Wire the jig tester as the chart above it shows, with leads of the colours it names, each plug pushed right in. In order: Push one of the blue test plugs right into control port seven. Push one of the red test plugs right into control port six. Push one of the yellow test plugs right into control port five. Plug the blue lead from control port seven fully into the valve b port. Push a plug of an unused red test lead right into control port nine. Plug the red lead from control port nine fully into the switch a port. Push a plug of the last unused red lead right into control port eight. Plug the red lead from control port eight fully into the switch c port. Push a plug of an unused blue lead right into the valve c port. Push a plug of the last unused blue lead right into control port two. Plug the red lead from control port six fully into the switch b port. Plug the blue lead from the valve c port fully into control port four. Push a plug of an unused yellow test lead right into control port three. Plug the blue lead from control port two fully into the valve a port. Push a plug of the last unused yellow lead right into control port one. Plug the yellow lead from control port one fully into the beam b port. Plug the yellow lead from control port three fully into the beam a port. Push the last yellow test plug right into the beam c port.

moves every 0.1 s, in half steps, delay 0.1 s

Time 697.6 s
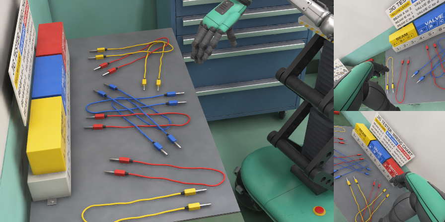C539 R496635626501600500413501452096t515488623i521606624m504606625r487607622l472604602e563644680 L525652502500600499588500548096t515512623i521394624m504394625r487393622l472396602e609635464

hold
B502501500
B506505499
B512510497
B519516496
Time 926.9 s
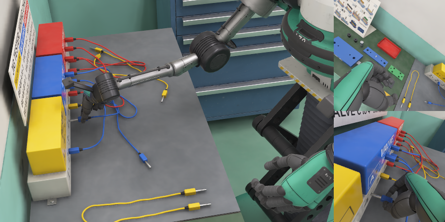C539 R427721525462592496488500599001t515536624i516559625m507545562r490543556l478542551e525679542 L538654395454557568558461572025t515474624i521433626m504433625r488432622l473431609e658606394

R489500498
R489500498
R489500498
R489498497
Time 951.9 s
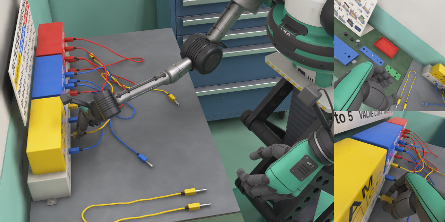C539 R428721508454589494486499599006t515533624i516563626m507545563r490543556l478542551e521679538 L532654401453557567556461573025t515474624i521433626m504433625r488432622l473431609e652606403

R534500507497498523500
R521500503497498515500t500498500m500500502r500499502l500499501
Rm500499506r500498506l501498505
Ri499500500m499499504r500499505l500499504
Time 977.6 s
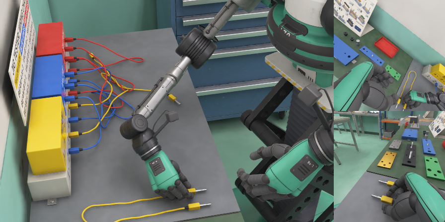C539 R504730456556582512516503401008t515530624i515562625m506544574r490540566l478539559e515676543 L532654401453557567556461573025t515474624i521433626m504433625r488432622l473431609e652606403

Rt500503500i500495500
Rt500503500i501494500
Rt501500500i500498499
Rt501506498i502492497m500500499r500500499
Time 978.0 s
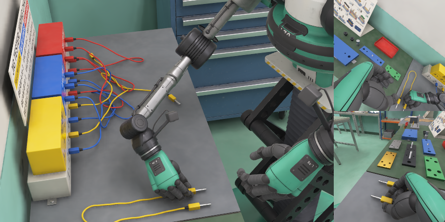C539 R504730456556582511516503401004t515532624i516559626m506544574r490540566l478539559e515676543 L532654401453557567556461573025t515474624i521433626m504433625r488432622l473431609e652606403

Rt501513496i502487495m500500497r500500497l501500497
Rt502518494i503484494
Rm500500497r500500497
Ri503484494m500500497r500500497l501500498
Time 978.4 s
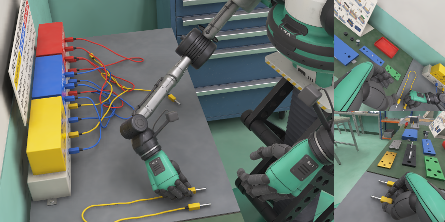C539 R504730456556582512516503401002t515533624i516557625m506544572r490540564l479539557e515676543 L532654401453557567556461573025t515474624i521433626m504433625r488432622l473431609e652606403

Rm500500497r500500497l500500498
Rm500500497r500500497l500500498
Rm500500497r500500497l500500498
R500484502500502500500
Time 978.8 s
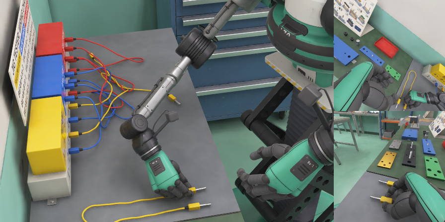C539 R504730456556582511516503401002t515534624i517557625m506544568r490540560l479539554e515676543 L532654401453557567556461573025t515474624i521433626m504433625r488432622l473431609e652606403

R498460502500508500500m500500497r500501497l500501498
R489448506500524500500
R478452511502544500500m500500497l500501498
R469464517505560497500
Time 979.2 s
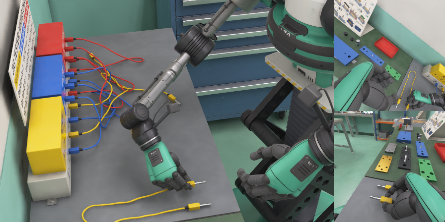C539 R502722456556583506505504400002t515534624i517557625m506544565r490541557l479540552e514677548 L533654401453557567556461573025t515474624i521433626m504433625r488432622l473431609e652606403

R462472521505568497500m500501498r499501499l500501499
R458482522503568497500
R458488522503568497500
R458492522505566497500t503516495r500502499
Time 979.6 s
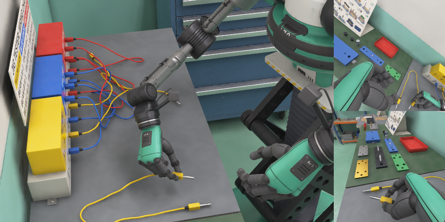C539 R495718459554582483460507409002t515534624i517557625m506545563r490542556l478541551e516680563 L532654402453557567556461573025t515474624i521433626m504433625r488432622l473431609e652606403

R458494522505566497500
R457498520503568495500
R457500520503568493500e526514523
R458500522503568493500
